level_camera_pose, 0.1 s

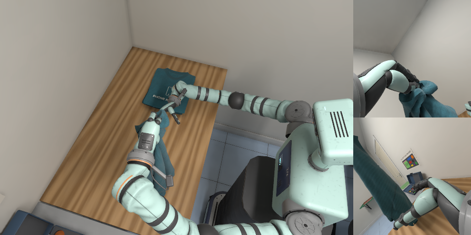R 6 948 594, 19 18 -97, -98 0 -20, 81, tips 13 -10 103, 18 89 104, 3 90 105. L -25 558 360, 13 55 82, -10 83 -54, 0, tips 13 -32 105, 18 -42 105, 4 -42 106. Base. Camera 2061, 4 83 55, 100 -5 0
R502737399519518403402500480081t500500500i500500500m500500500 L494640340513555582490583446000t500500500i500500500m500500500 B500500500

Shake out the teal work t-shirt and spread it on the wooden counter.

R502737399523517404403501477081 L495639339521556580485583446000t506462477i497525485m500514491
